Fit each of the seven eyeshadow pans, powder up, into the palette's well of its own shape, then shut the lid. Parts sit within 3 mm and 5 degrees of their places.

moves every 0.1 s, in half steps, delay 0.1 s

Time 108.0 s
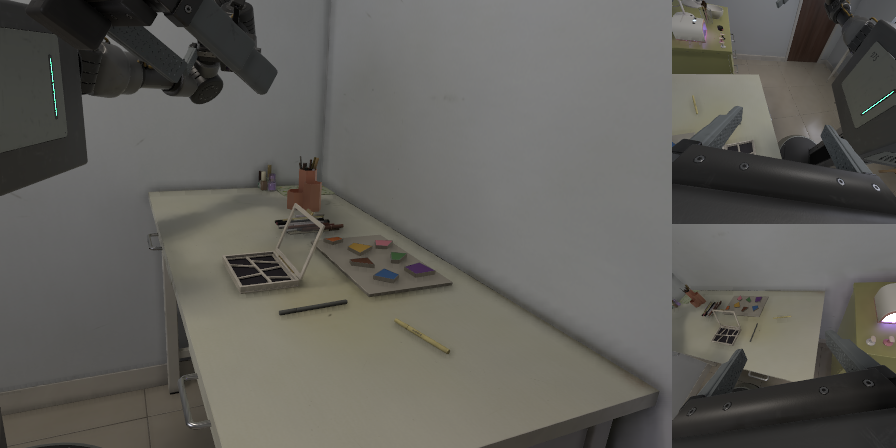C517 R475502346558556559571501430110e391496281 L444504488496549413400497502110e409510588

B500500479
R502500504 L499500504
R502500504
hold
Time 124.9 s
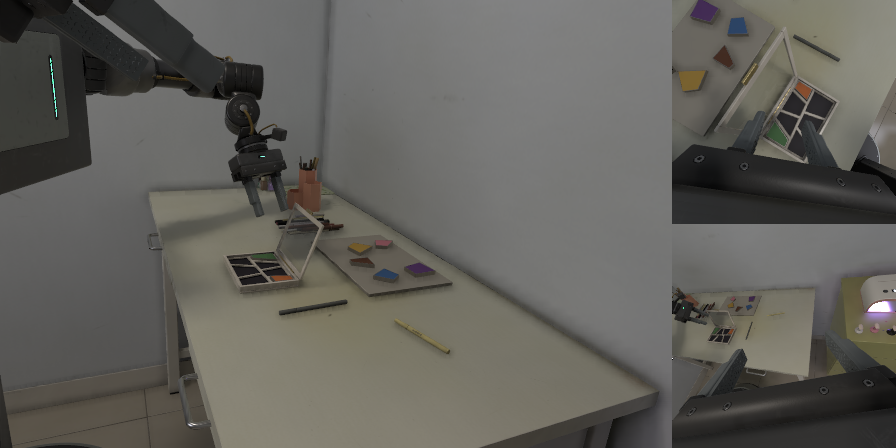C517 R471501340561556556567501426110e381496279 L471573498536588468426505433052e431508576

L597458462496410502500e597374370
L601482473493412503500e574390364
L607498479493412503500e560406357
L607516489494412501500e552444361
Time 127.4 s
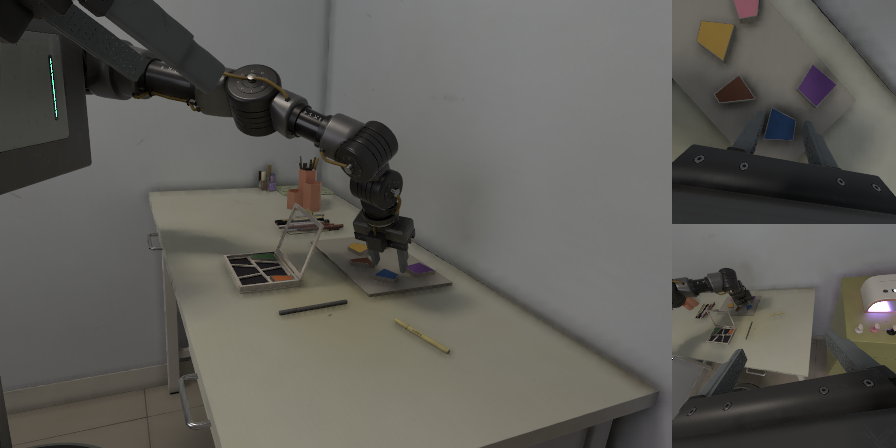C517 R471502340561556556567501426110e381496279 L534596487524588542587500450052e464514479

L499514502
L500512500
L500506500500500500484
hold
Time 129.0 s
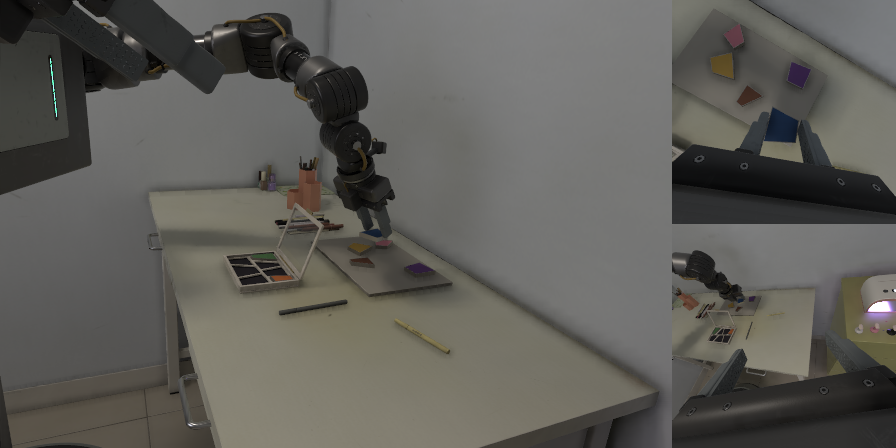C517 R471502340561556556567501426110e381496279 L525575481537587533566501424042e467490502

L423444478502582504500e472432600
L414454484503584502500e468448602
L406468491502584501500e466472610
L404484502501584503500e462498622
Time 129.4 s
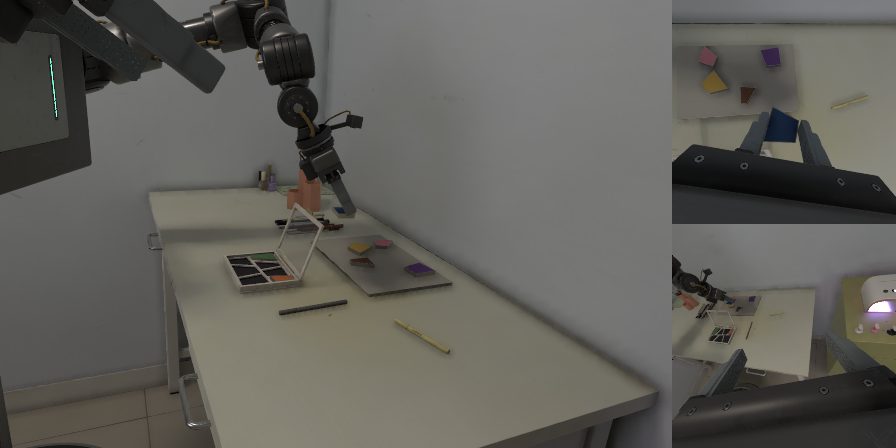C517 R471502340561556556567501426110e381496279 L508562476549587506506503400042e461476522

L403504511501584503500
L407526519502586501500
L415548524502586501500
L426570527500584500500
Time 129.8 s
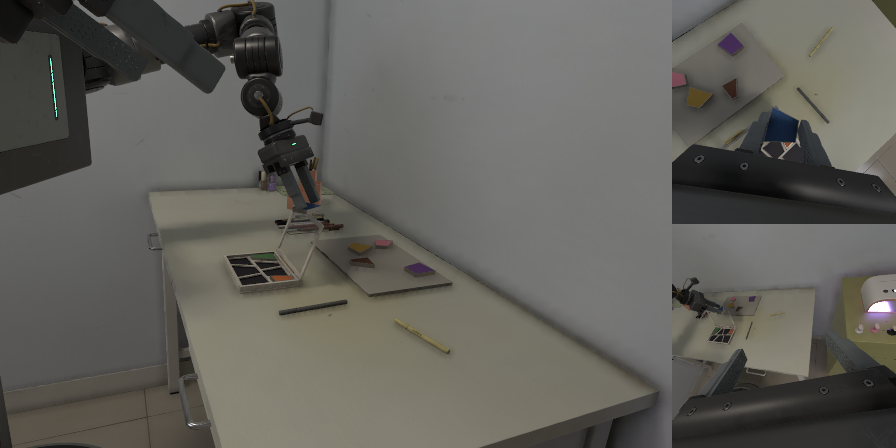C517 R471502340561556556567501426110e381496279 L488563478544587478448505415042e453479546

L439588526500578500500e449590596
L451602525500566500500e461582563
L468602519500546500500
L479590512500526500500
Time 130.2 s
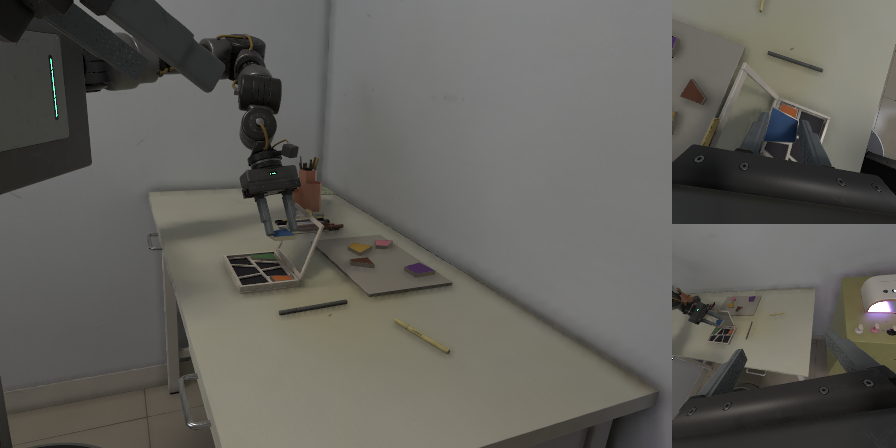C517 R471501340561556556567501426110e381496279 L477579482530587462415505447042e443495565

L490564508
L497540505
L499524502500502500500
L500514500
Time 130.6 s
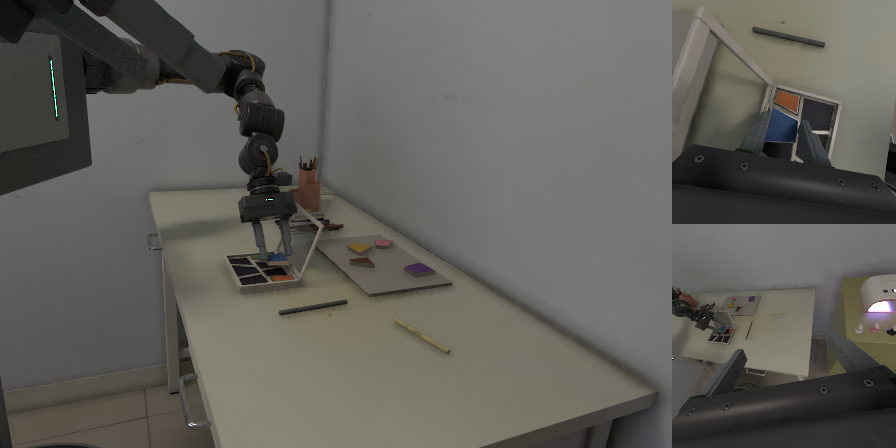C517 R471502340561556556567501426110e381496279 L475594484525587458410505457042e441505567

L500506500
hold
hold
hold
L499506497498498499500
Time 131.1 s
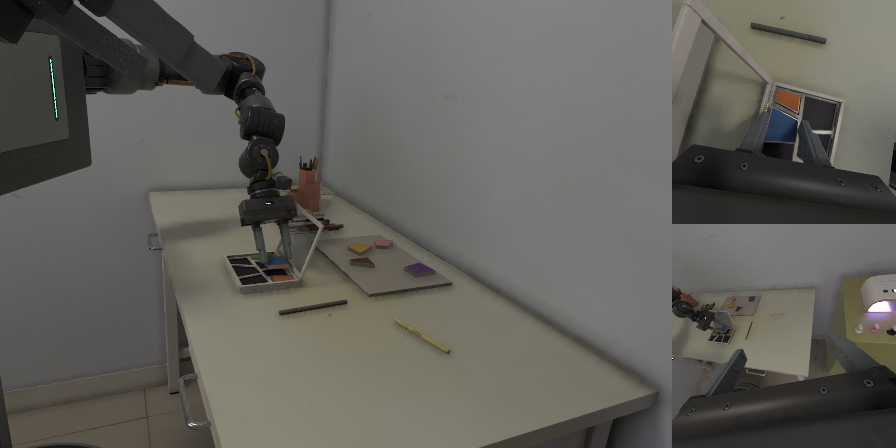C517 R471502340561556556567501426110e381496279 L475595484524588458410505458042e441507567

L499514494
L499518497
L500514500
L500510500
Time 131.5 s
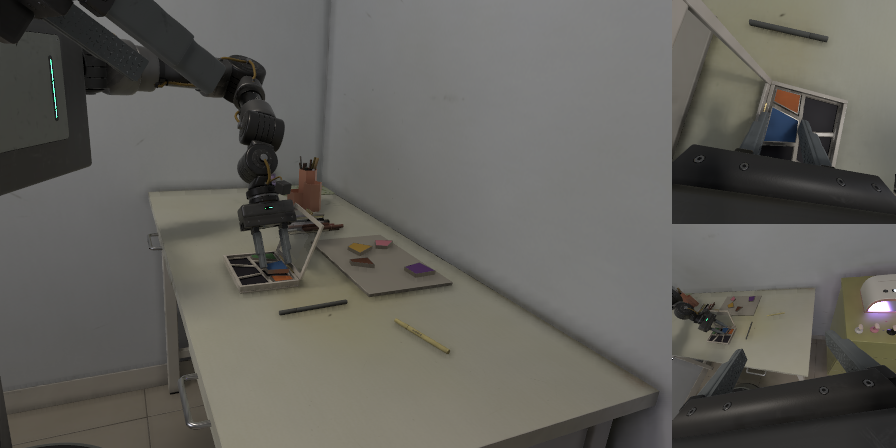C517 R471502340561556556567501426110e381496279 L475597483525587458410505457042e442509566

L500506500500500500510
L500502500500500500504
L500498500
L502486501
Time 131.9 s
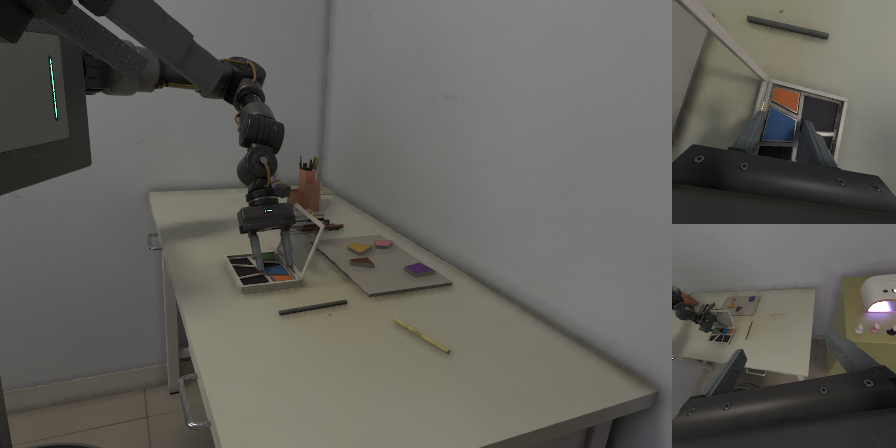C517 R471502340561556556567501426110e381496279 L474599483525587458410505457051e442510566

L503468499
L504442498e501458503
L507418493e501442498
L521394488e505424489
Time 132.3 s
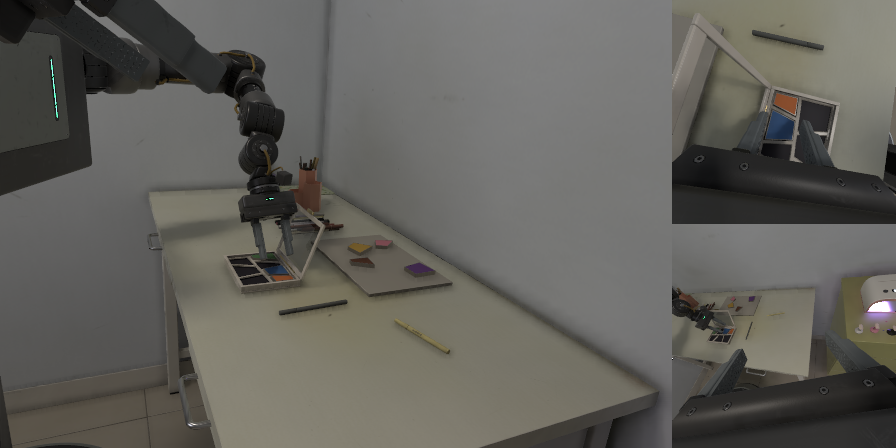C517 R471502340561556556567501426110e381496279 L475592483525587458410505457046e441505567

L535380485503502502510e510416478
L552388492513504506500e521412459
L564406498520506509500e530416443
L574436509524508511500e534432433
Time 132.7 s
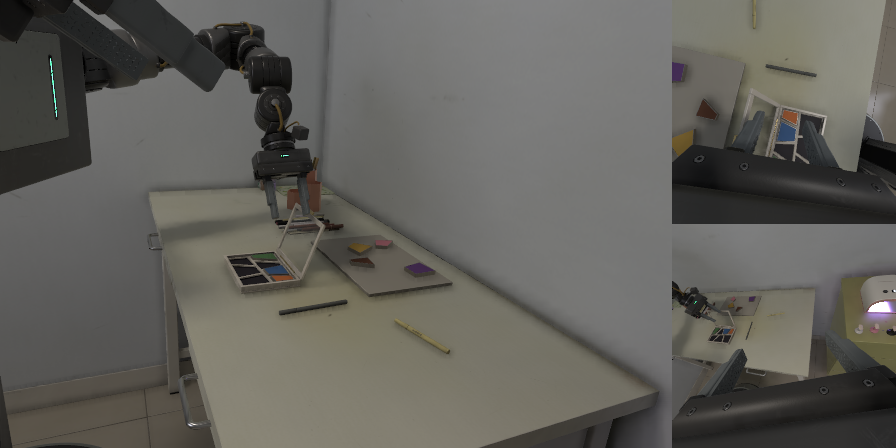C517 R471501340561556556567501426110e381496279 L483567481522590462409505459056e443489563

L580462518524508511500
L585494535526508511500
L585522549528510512500
L586552559531512514500
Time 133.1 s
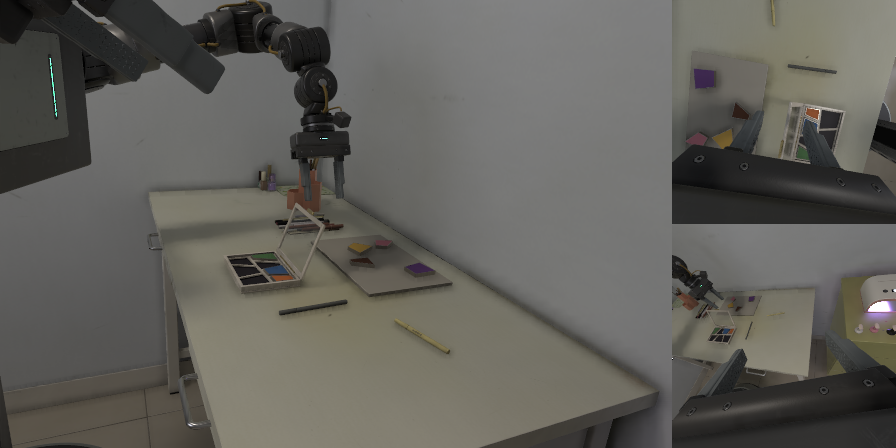C517 R471502340561556556567501426110e381496279 L500562487512597477406504465056e451478549

L581578563531512514500
L568600559526510511500
L554610552522508508500
L534602538e525578449
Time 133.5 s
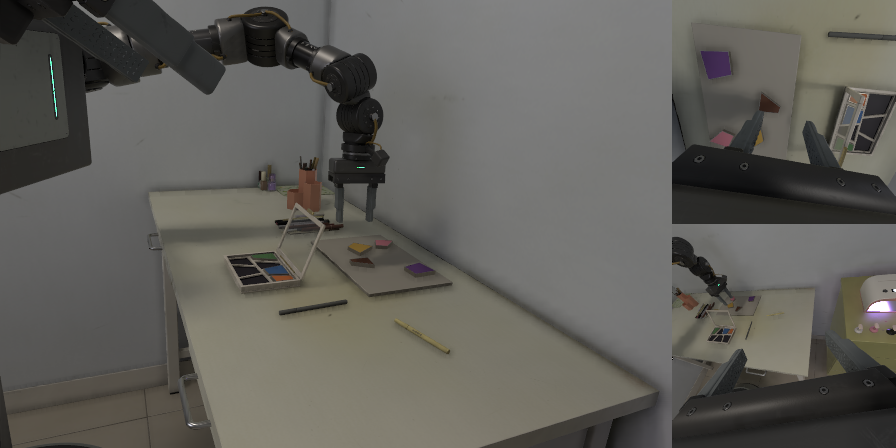C517 R471502339561556556567501426110e381496279 L515578499501600495404500473056e461484530

L520588524506502499500e514570473
L509562511e506552492
L504538505e503528495
Re498500499 L502520501e501512498
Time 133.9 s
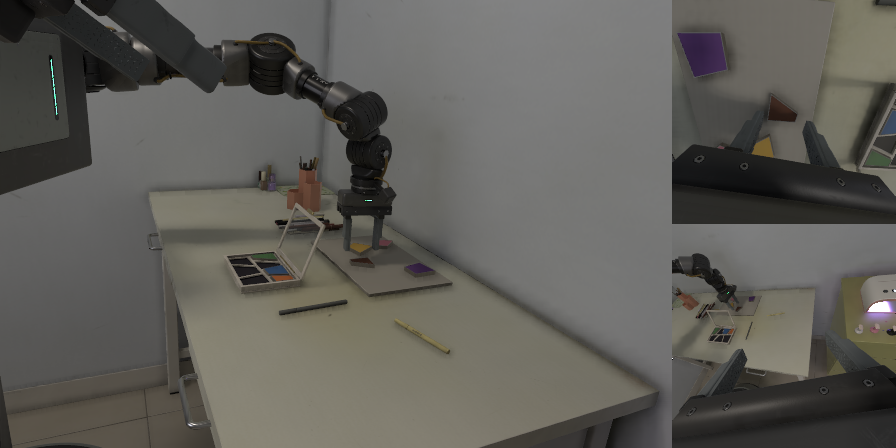C517 R471501340561556556567501426110e381496279 L519593503500600499403500475056e465498522

L500512500e500508500
hold
hold
hold
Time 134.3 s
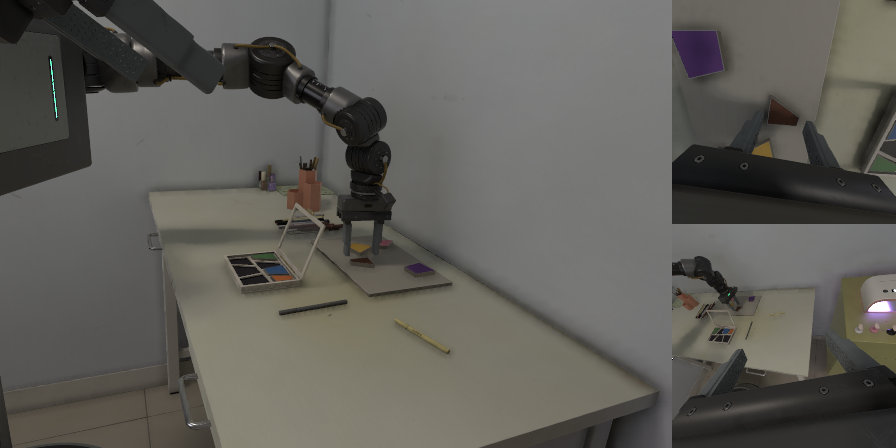C517 R471502340561556556567501426110e381496279 L519596503500600499403500475056e465500522

hold
L500508500502500501500
L502516501
L502520501e502524494
L500516500e500522500
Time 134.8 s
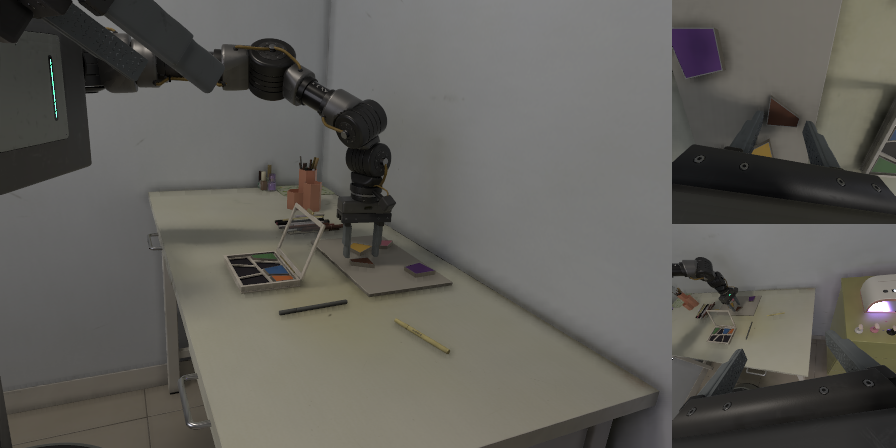C517 R471502340561556556567501426110e381496279 L519597503500600500403500475056e466501521

L500512500
L500506500500500500485
hold
hold
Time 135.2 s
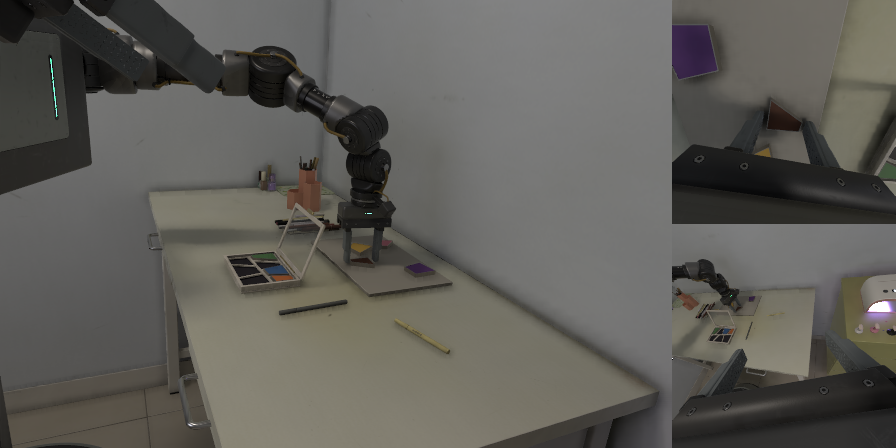C517 R471502340561556556567501426110e381496279 L520600503500600500403500475052e466504521

hold
L500496500
L500484500500500500494
L498466499500498500500
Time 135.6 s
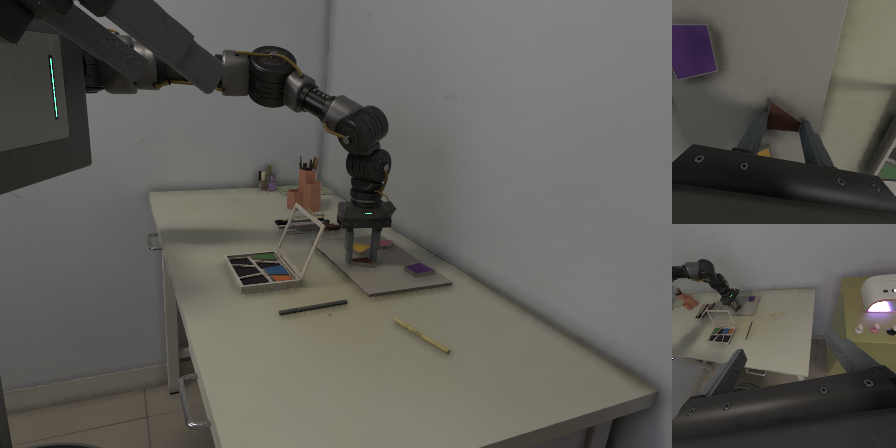C517 R471502340561556556567501426110e381496279 L519600503500600500403500475046e466504521

L487440494500488500500
L477418491500472500500
L467412492500448500500
L460418494500428500500e482448544
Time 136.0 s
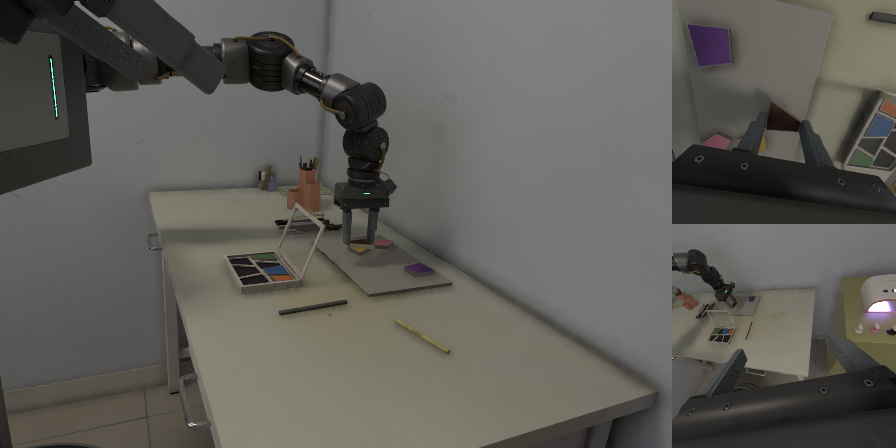C517 R471502340561556556567501426110e381496279 L517586502500600500408500461046e464496525

L460432499500418500500e480446540
L460442502499414502500e478452538
L459452506497414501500e479454534
L457456509498414499500e477458537
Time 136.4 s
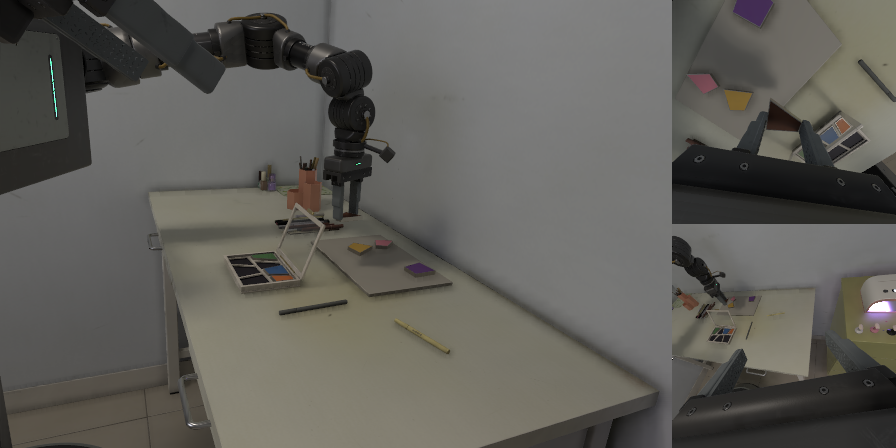C517 R471502340561556556567501426110e381496279 L508572501501600500445500417046e460486534

L454460510500414500500e475462536
L452464510497416501500e474468538
L449470511497414501500e471468538
L444474510497414501500e473478540
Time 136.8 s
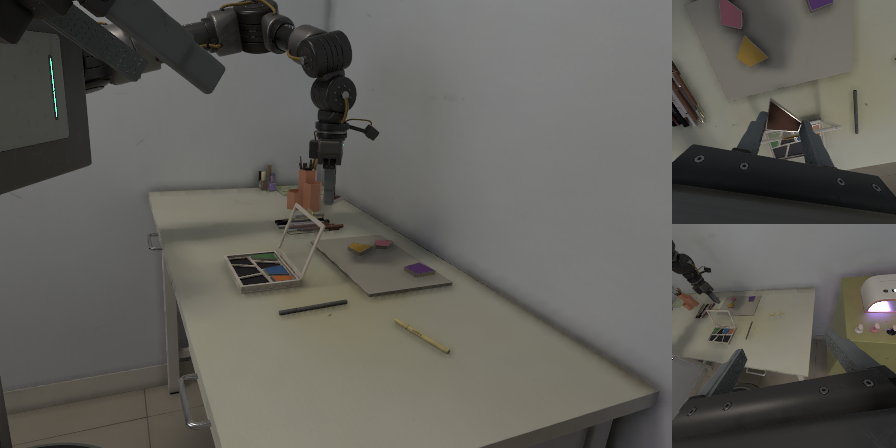C517 R471502340561556556567501426110e381496279 L499564503502600500503499400046e455478542

L443484509500414500500e475478533
L442492506500414500500e477482530
L441506501497414501500e482496526
L442516492497416501500
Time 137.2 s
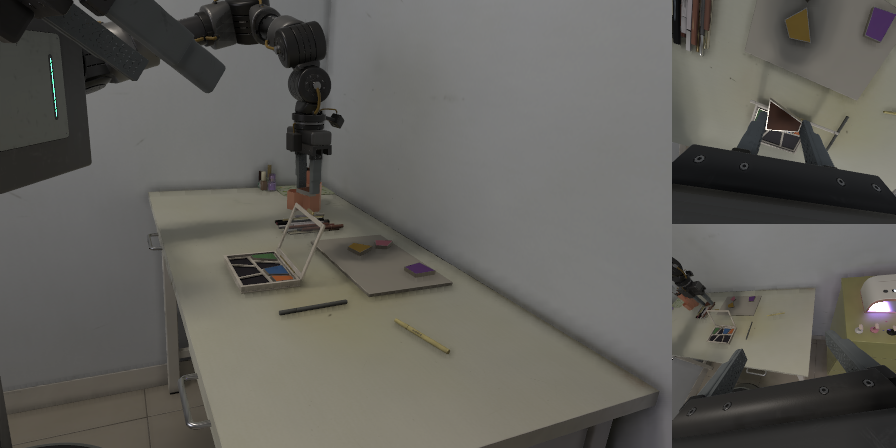C517 R471502340561556556567501426110e381496279 L487562505503600500560498420046e449473549

L449528486498414499500
L456536482498414499500
L463544479498414499500
L469550478498414499500e517530490
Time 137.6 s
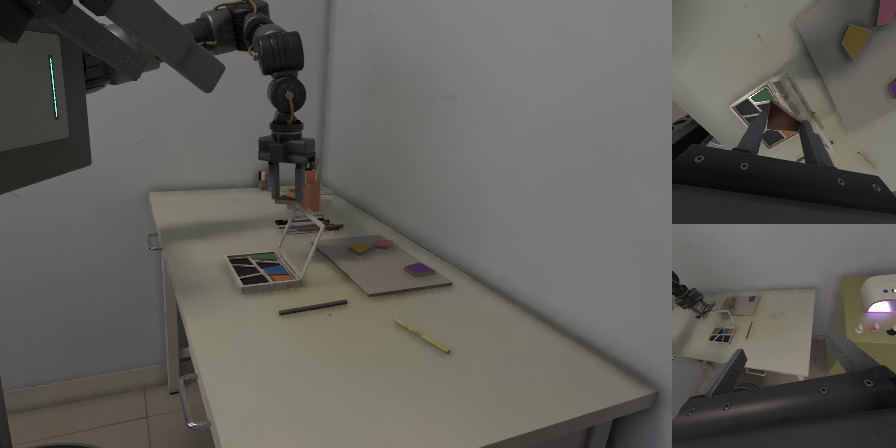C517 R471502340561556556567501426110e381496279 L477568502504600501595497469046e449477552

L473560476497414498500e520536485
L475570476497418498500e524546480
L481580478498434499500e526554477
L486586481498452499500
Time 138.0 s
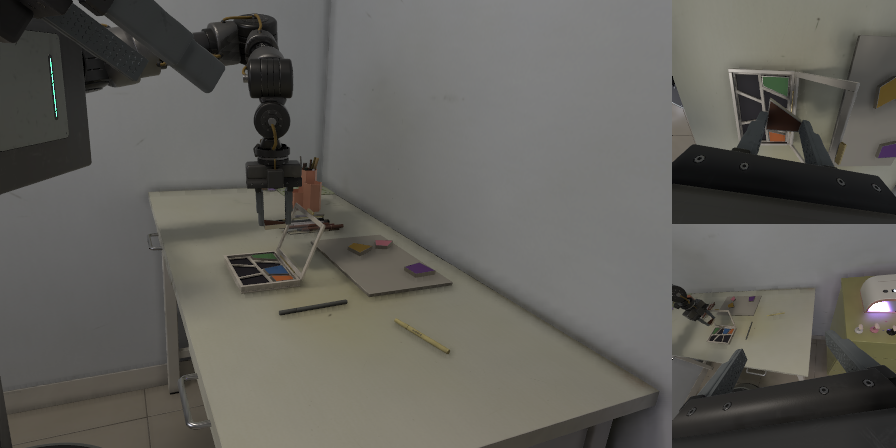C517 R471502340561556556567501426110e381496279 L471581497504600502596495528046e453485549

L492570487498474499500
L496548495
L498528499500498500500
L499518502
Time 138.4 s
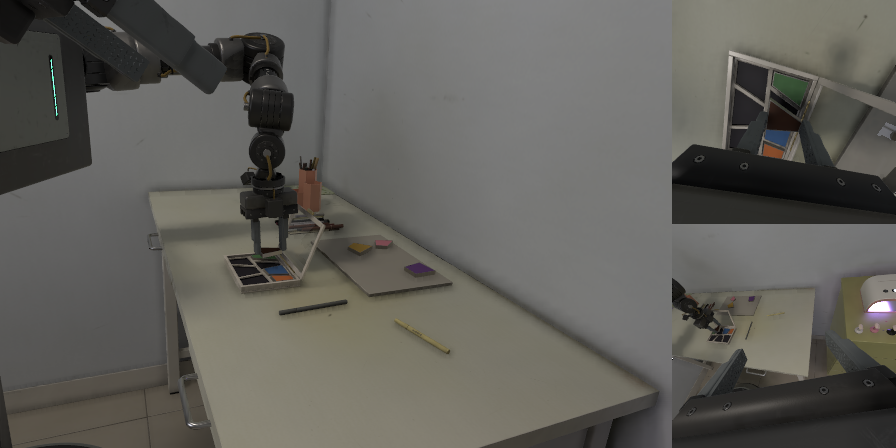C517 R471502340561556556567501426110e381496279 L470594494504600502590495543046e457496545

L500510500
hold
hold
hold
L499506502
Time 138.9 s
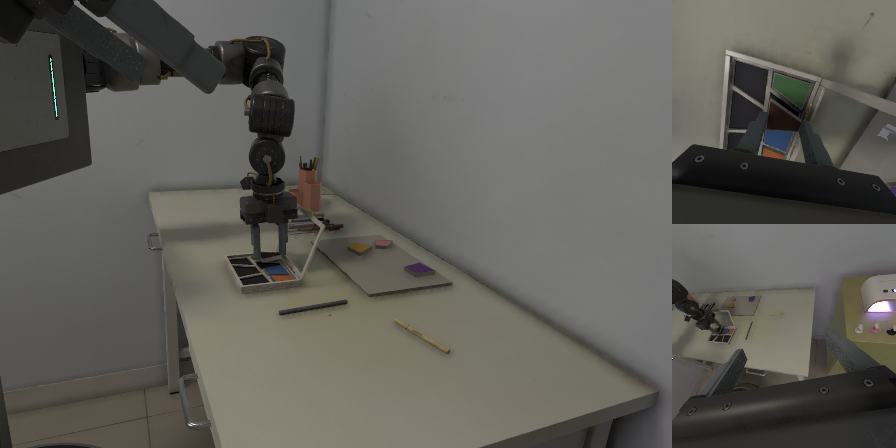C517 R471502340561556556567501426110e381496279 L470596494504600502590495544046e457498545

L498514503
L499518502
L500514500
L498510499
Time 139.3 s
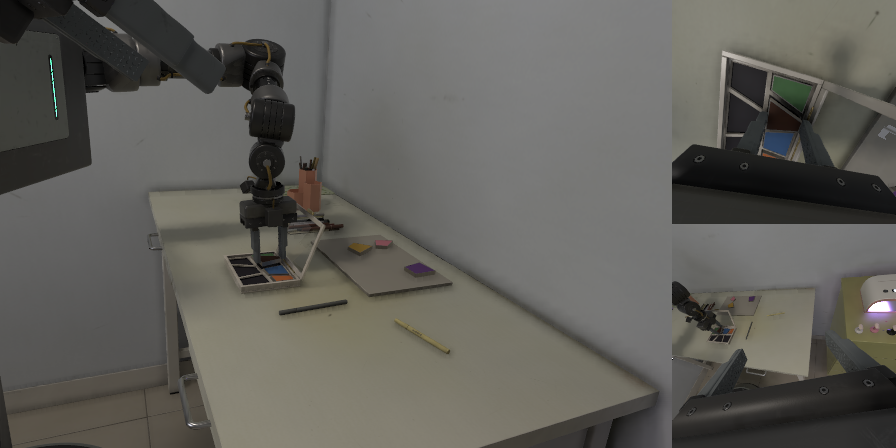C517 R471502340561556556567501426110e381496279 L470599495504600502590495543046e457499545

L500506500499500497510
L500502500499500497503
L499498502
L500486500
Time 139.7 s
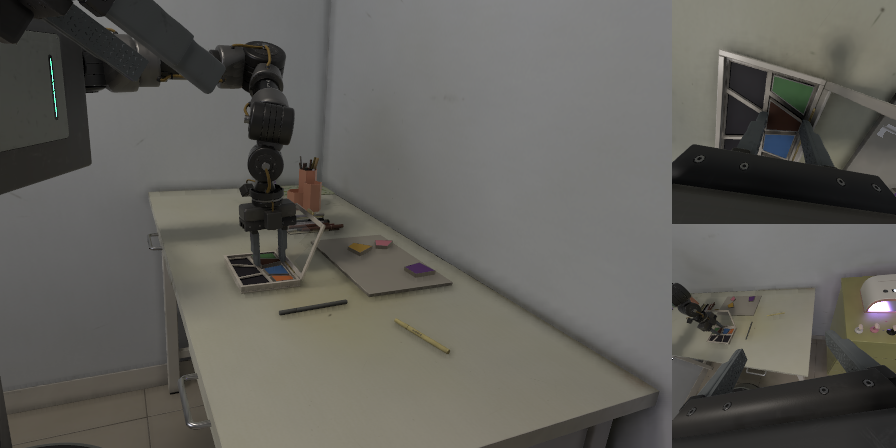C517 R471502340561556556567501426110e381496279 L470600494505600502590494543046e457501545

L501468498500502500500
L507440493501510498500
L515418486503520495500e499434487
L528402478508540491500e502420472
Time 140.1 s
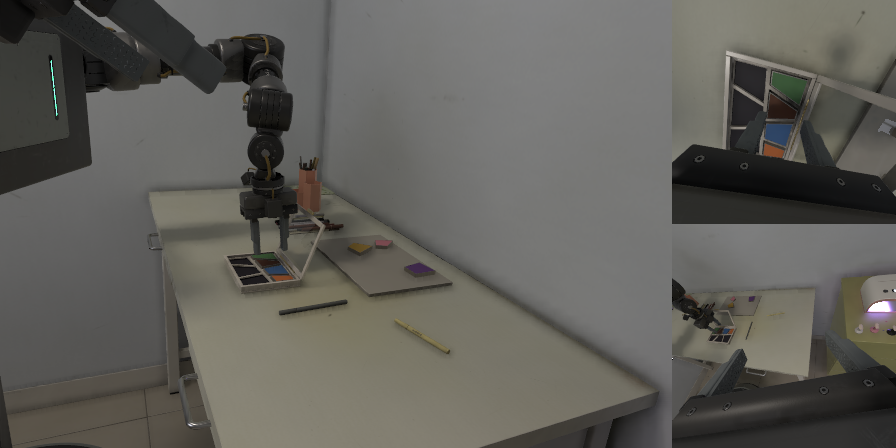C517 R471502340561556556567501426110e381496279 L470594494506600502591494541049e457496545

L540398474511560488500e499420470
L549410475514574487500e497430469
L554426481515580486500e494444477
L561440489515582486500e492458487
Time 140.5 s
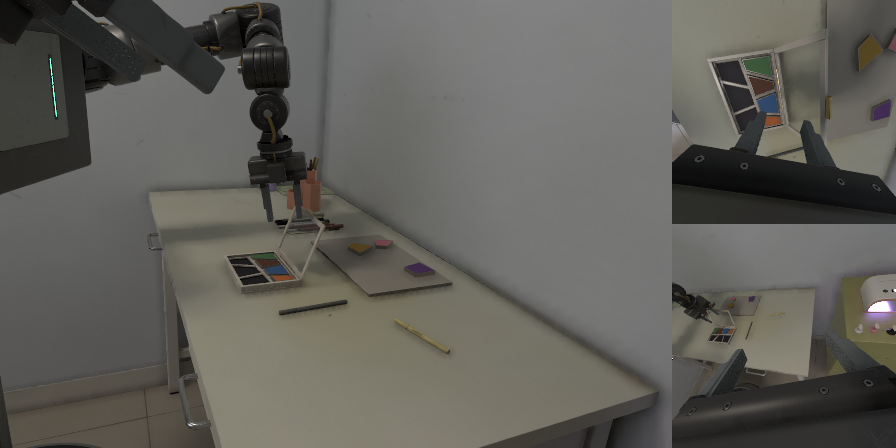C517 R471502340561556556567501426110e381496279 L479572489517598505599484495049e456480540

L568450493515582489512e491470499
L574464498515580489500e493484503
L578474503515582489500e493490507
L582486508515582489500e494498513
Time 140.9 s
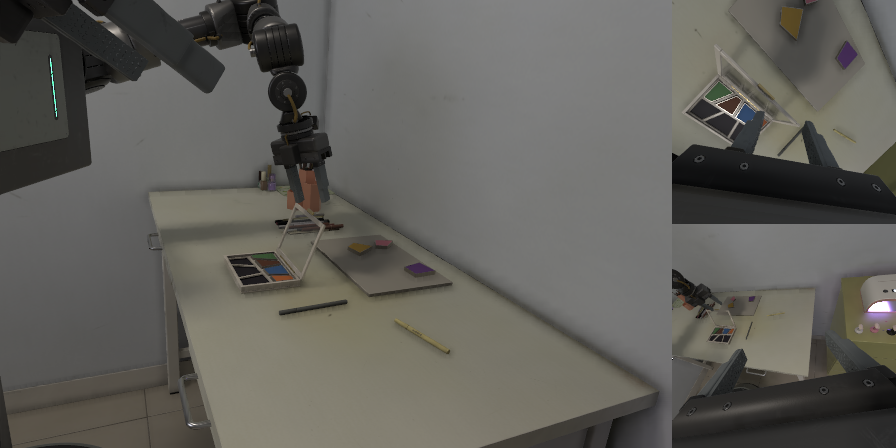C517 R471502340561556556567501426110e381496279 L494562488527596503577480440060e455474538

L582496511512582489500e496508517
L581510512511584488500e498518520
L580518514509584487500
L579524513509582484500
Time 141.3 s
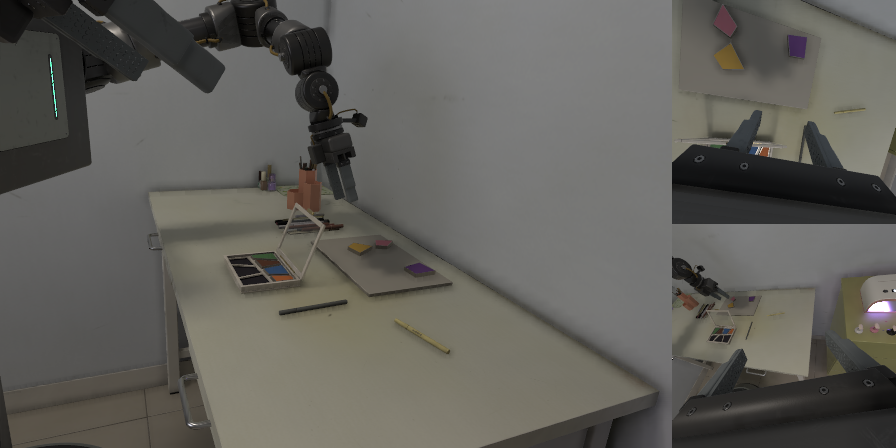C517 R471502340561556556567501426110e381496279 L511562490533594493527483405061e454475541

L575528511507582483500
L574532509505584482500
L572536508502582480500
L573542507499582477500
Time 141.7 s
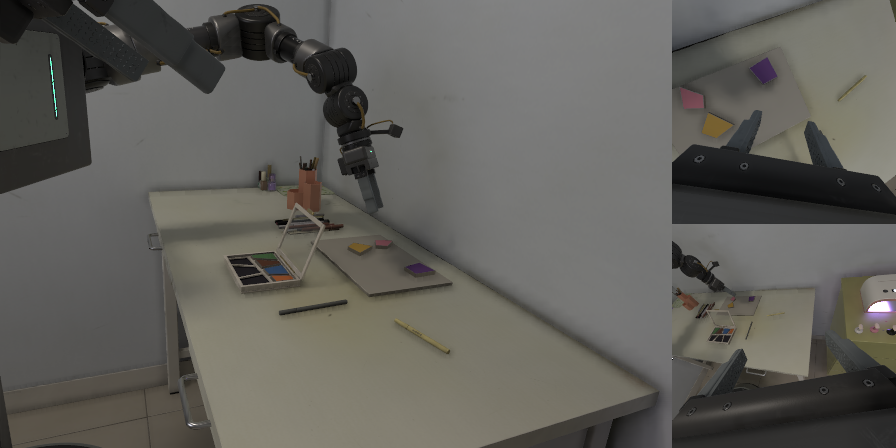C517 R471502340561556556567501426110e381496279 L527568492535591477468488406061e455481543

L571548506495580475500
L574558505494570474500
L577570505493560475500
L568576503494544481500
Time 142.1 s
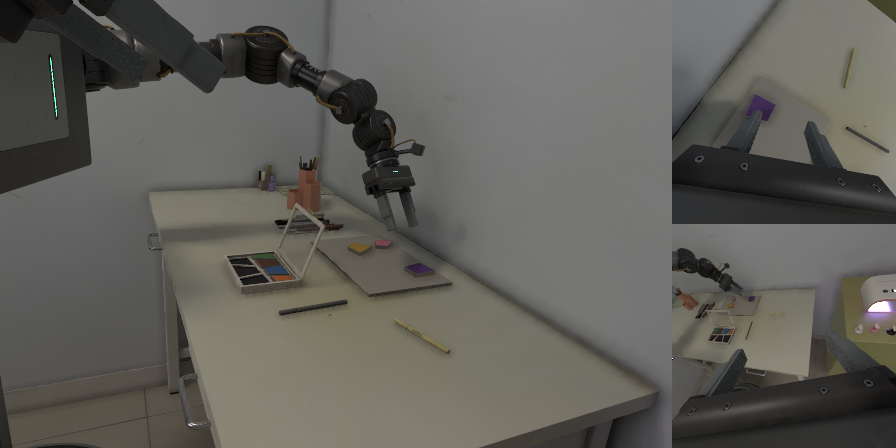C517 R471502340561556556567501426110e381496279 L542578494532584457423496436061e459493539

L552574502495524489500
L532558500497510493500
L516540499
L504524501
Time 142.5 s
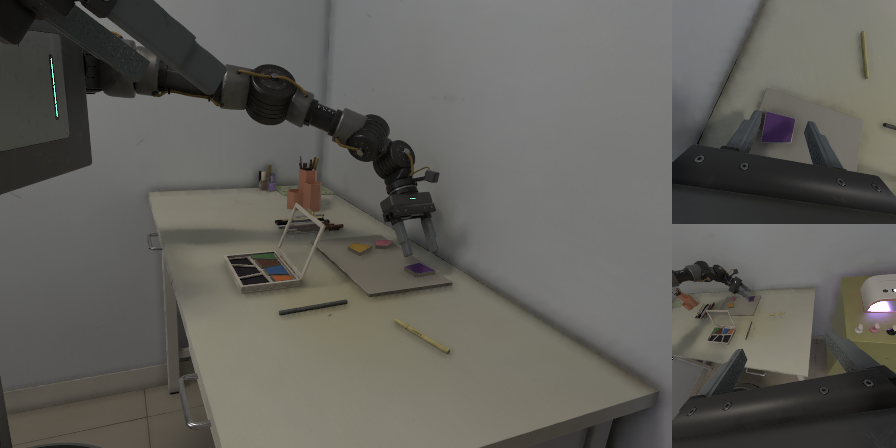C517 R471502340561556556567501426110e381496279 L552591494530581449413501450061e464514523

L500516500
L501508498
hold
L500502500
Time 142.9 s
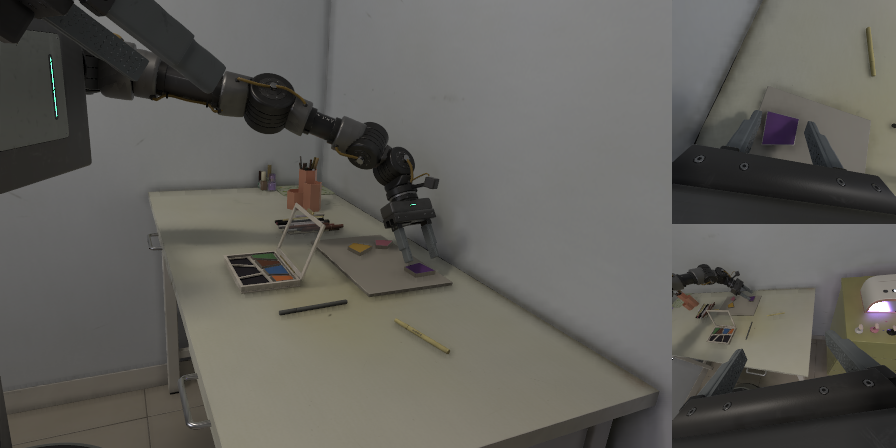C517 R471502340561556556567501426110e381496279 L552594494530581449413501450061e464518521

hold
hold
L500508500499500502500
L502516501
L500520500
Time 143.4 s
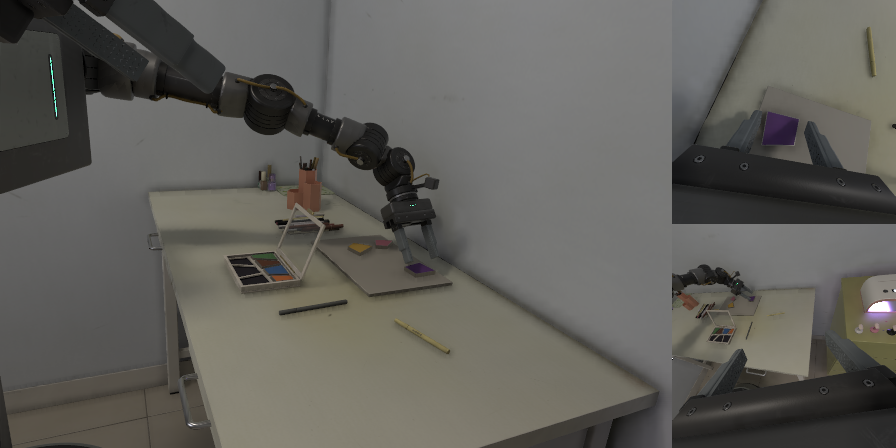C517 R471502340561556556567501426110e381496279 L552594494530581449414501450061e464520519

L501518498
L500514500
L500508500502500501485
L500502500
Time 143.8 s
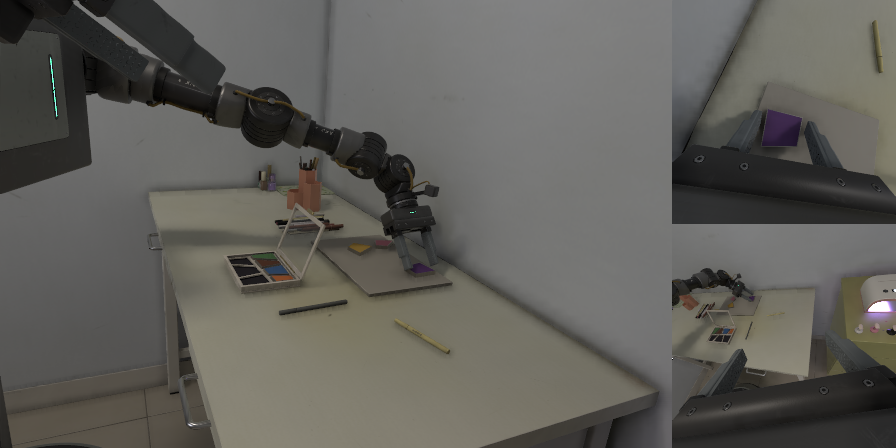C517 R471502340561556556567501426110e381496279 L552598494529581449413500450061e464526515

L500502500500500500500
L500500500
hold
L500488500
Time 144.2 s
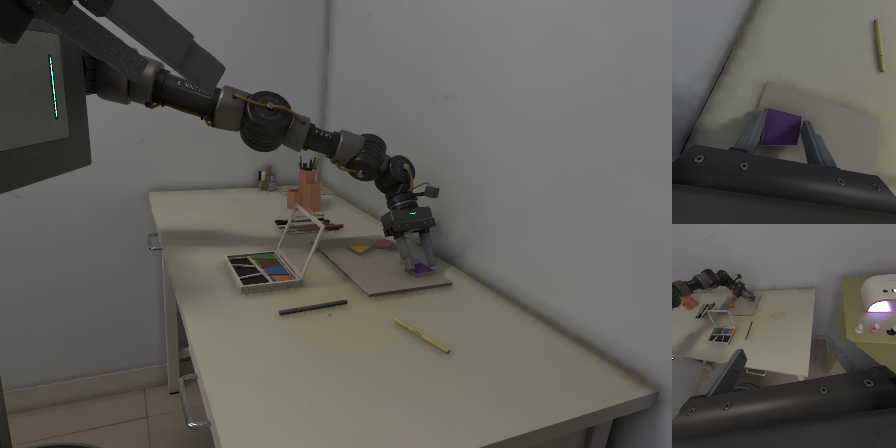C517 R471502340561556556567501426110e381496279 L552598494529581449414500450050e464527514

L499474502500498500495
L488454499e505424559
L472440495
L454426490
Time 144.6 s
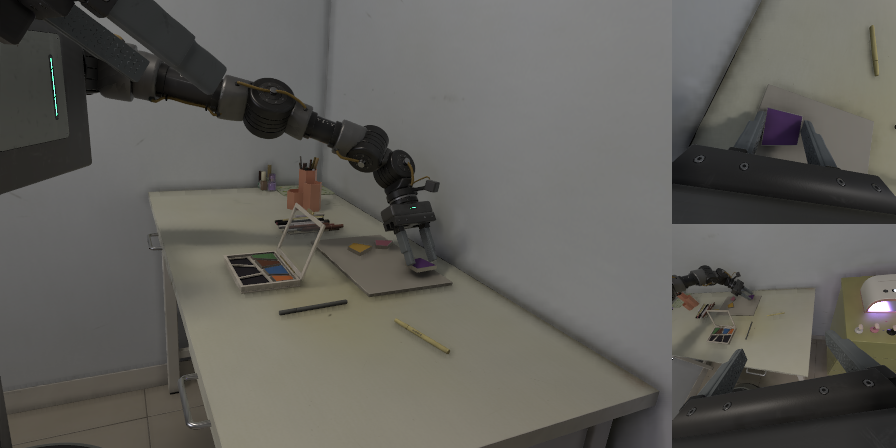C517 R471502340561556556567501426110e381496279 L552594494530581449414500449050e464519521

L431418484e467416608
L412416476
L400418472502502501500
L395428469503502499500
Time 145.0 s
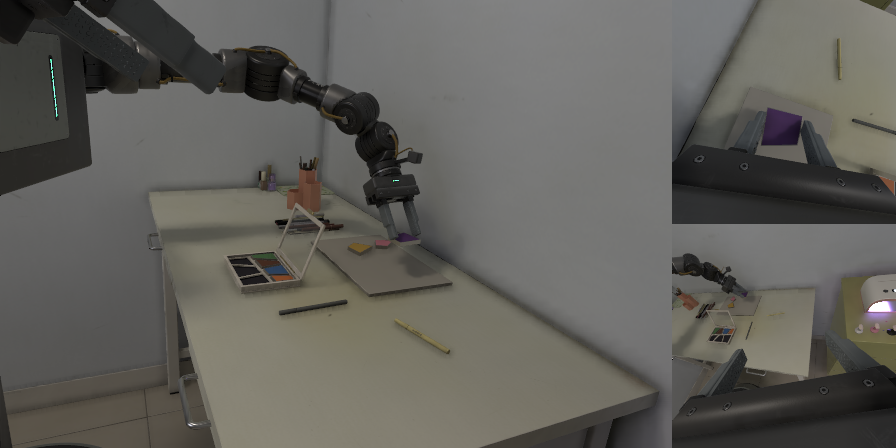C517 R471502340561556556567501426110e381496279 L539578490531581450414501449050e458501542

L392438467507500497500
L387450466508500496500
L383460465509502497500
L377476466509502497500
